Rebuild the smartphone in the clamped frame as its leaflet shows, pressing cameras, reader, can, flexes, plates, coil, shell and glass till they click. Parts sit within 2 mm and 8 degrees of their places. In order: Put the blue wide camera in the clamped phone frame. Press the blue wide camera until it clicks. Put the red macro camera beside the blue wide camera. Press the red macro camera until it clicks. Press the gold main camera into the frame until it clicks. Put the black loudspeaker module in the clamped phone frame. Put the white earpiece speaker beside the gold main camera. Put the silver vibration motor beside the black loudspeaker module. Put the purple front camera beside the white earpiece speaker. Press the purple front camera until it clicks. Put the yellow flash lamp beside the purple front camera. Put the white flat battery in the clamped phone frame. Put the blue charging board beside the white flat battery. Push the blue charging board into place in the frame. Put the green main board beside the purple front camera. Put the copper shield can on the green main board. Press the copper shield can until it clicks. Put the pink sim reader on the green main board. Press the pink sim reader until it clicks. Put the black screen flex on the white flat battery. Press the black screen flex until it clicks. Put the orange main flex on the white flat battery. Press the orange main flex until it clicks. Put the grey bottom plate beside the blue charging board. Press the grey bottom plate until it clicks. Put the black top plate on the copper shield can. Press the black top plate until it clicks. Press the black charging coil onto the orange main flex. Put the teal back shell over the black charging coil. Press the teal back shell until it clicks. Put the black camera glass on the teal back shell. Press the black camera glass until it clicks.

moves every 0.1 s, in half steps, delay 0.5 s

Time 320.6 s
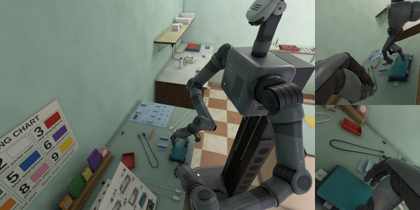C536 R530697424500600500405500531053t516512624i527581625m506581625r487541567e562641505 L525672358490590543539544419000t516459623i524448624m506449624r487448621e620641336

Rt500499500i500501501m500499500
Rt500494500i501507501m500489495
Rt500485500i501515501m500471480
Rt500479499i502520499m500466461
Rt500481498i501516498m500477459
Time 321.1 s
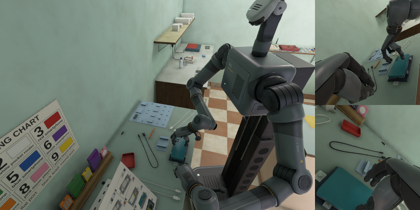C536 R530696424500600501405500531052t517512624i527581625m506581625r487541567e562641506 L525671358490590543538544419000t516459623i524448624m506449624r487448621e620641336

Rm500492476
Rm500498492
Rm500500496
hold
Rt500507502i500498501
R498490502t500514502i499493501
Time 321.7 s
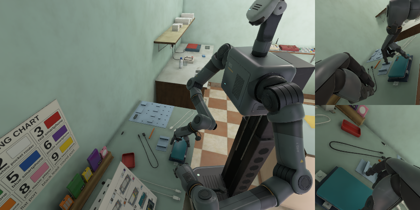C536 R530696424500600500405500531066t516492623i529603624m506545586r487541567e562641506 L525671358490590543538544419000t516459623i524448624m506449624r487448621e620641336

R494480506t500516499i499489501 Lt501497499i500503499
R478484525500502500500t500513495i499489499
R457494547500504500500t500511488i499491494
R440500562500504500500t500512486i499490488e489474551 Lt500497499
R431504573500504500500t500510490i499489486e490466557
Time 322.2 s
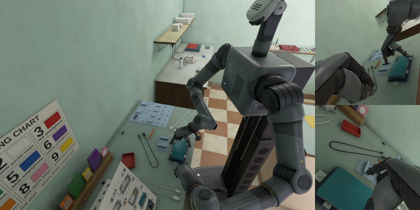C536 R530695424500600501405500531065t517491623i529602625m506544575r487541567e562641506 L525671358490590543538544419000t516459623i524448624m506449624r487448621e620641336

R425506579500504500500t500510495i499489490e496466556
R425506579500504500500t500508498i499490495e497468552
R425506579500504500500t500505499i499491498e497468546
R423506579500504502500e499468540
R423508579500504502500i499495500e498468536
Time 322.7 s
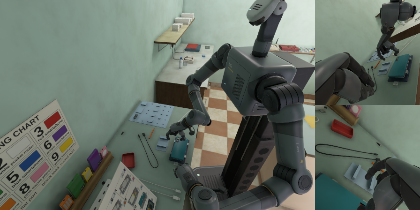C536 R521693433500600501406500533035t517512613i527584619m506544575r487541567e560637513 L525671358489590543538544419000t516459623i524448624m506449624r487448621e620641336

R425506579500504500500
R425506579500504500500t501502500
R425506579500504502500t500503500
R425506579500504502500i500496499m500500499r500500499e491476515
R425506579500504500500t500500501i500500501r500499500e487476509
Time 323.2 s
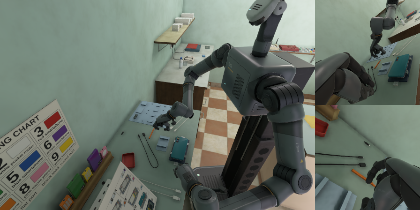C536 R500694455500600500407500537016t517523607i526569609m506544575r487541567e559628527 L525671358489590543538544419000t516459623i524448624m506449624r487448621e620641336

R423506579500504500500t500501500i500501500e486482503
R425506579500504502500e484486497
R427506579500504502500
R427506579500506500500r500501500
R436514566
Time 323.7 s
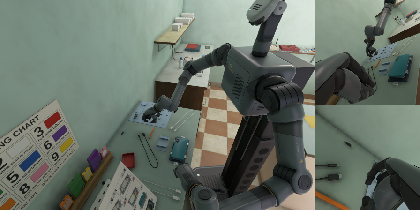C536 R479696477500600500408500540012t517526607i526565609m506544575r487541567e558621533 L525671358489590543538544419000t516459623i524448624m506449624r487448621e620641336

R449526551502502502500
R470532530
R491530511
R500520500
hold
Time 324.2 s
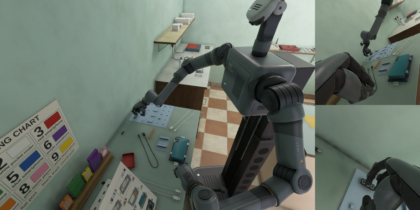C536 R457698501501600500411501545011t517527607i526566609m506544574r487540567e552617530 L525671359489590543538543419000t516459623i524448624m506449624r487448621e620641336

hold
hold
R502508500498502500500
R502514500498502498500
R502516500
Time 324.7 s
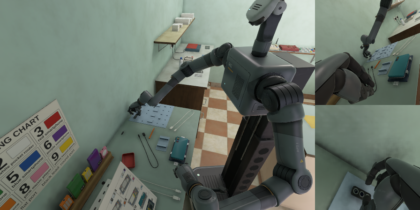C536 R451705506500600501411500545011t517527607i526566609m506544574r487541567e551620526 L525671358490590543538543419000t516459623i524448624m506449624r487448621e620641336

R500514500
R500510500
hold
hold
hold
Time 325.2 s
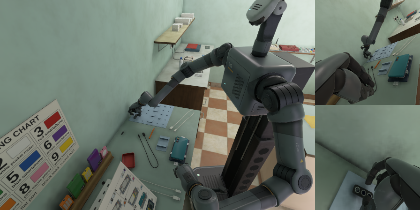C536 R451707506501600500411501546011t517527607i526566609m506544574r487541567e550621524 L525671358490590543538544419000t516459623i524448624m506449624r487448621e620641336

Rt500505500i500495500
hold
Ri499495500
Ri499495500
Rt500498499i500499499
Rt501501498i500497498m500500498r500500498
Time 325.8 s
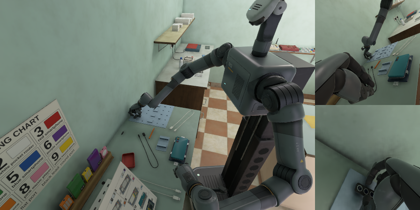C536 R451709506501600500411501546011t517527607i526565609m506544574r487541567e550622523 L525671358490590543538544419000t516459623i524448624m506449624r487448621e620641336

Rt501505497i500496497m500500497r500500497
Rt501505498m500500497r500500497
R502494500t501506498i500495498m500500497r500500497
R502482498m500500497r500500497
R511472489t501506498i499494498m500500497r500500497e504482524
R530468474m500500497r500500497
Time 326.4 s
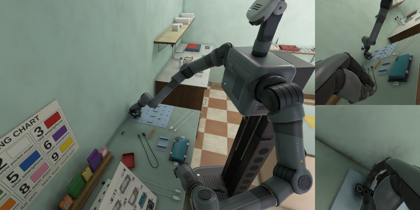C536 R451709506501600500411501546006t517529607i525560608m506544573r487541566e550622523 L525671358490590543538544419000t516459623i524448624m506449624r487448621e620641336

R553476456
R572488441t501507498m500500497r500501497
R580496433
R582498429
R582498429m500501498r500501499e520512507
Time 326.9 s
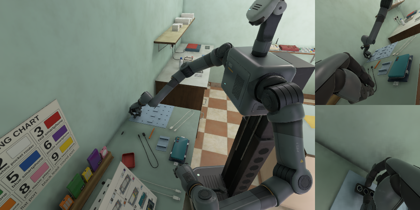C536 R452705505501600500411500546006t517530607i525560609m506544569r487541561e551620526 L525671358490590543538544419000t516459623i524448624m506449624r487448621e620641336

R584498428e516512503
R582498431e516518497
R582498431500500500500e515524491
R584498430e513526485
R582498429e511528479
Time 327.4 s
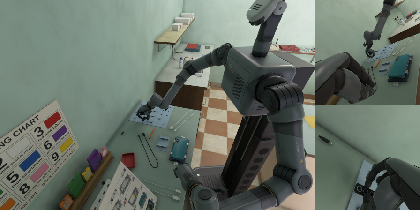C536 R471702489500600500411500546005t517530608i525560609m506544565r487542558e558621533 L525671358490590543538544419000t516459623i524448624m506449624r487448621e620641336

R582498429e510532473
R582498431e512534469
R584498430502500500500e512536463
R582498429e509534459
R574500435
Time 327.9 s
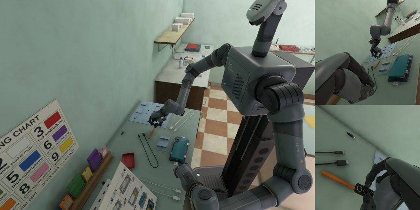C536 R497701468500600500411500546006t517530608i525560609m506545563r486542557e563628531 L525671358490590543538544419000t516459623i524448624m506449624r487448621e620641336

R565500444
R549506459
R529516478
R511516491
R502508498
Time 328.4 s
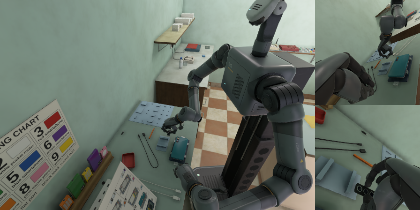C536 R519700448499600501411499546006t517530608i525560609m506545563r486542557e567638521 L525671358490590543538544419000t516459623i524448624m506449624r487448621e620641336

hold
R500500500
hold
R500502500498502502500
R502504500498504506500
